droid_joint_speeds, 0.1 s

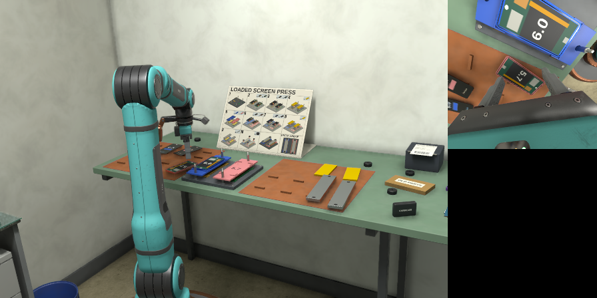R joints -6 -3 113 0 69 -102, 608 53 75, 0 -1 -100, -95 -31 0, 78. Base. Camera -1101 -532 683, 92 23 -32, 22 -97 -7

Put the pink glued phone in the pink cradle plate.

[-0.03, 0.02, -0.02, 0.04, 0.02, -0.66, 0.29, 0.000, 0.000, 0.00]
